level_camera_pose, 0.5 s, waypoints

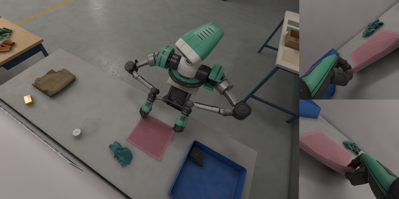R 23 1094 587, -14 96 -23, -49 -26 -83, 0, tips 16 43 123, 21 57 125, 4 54 124, -13 51 122, -27 54 110. L 249 1078 479, -14 96 -23, 48 27 84, 0, tips 16 -43 122, 21 -58 126, 4 -55 124, -12 -52 122, -27 -54 109. Base. Camera 1161, 4 82 57, 100 -5 0
R506773397486596477451474417000t500500500i500500500m500500500r500500500l500500500 L562770370486596477548527584000t500500500i500500500m500500500r500500500l500500500 B500500500

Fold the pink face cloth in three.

R506774397488597480451476416000t501512495i500491497m500499499 L562770370487597480548524584000t501488495i499510497m500501500
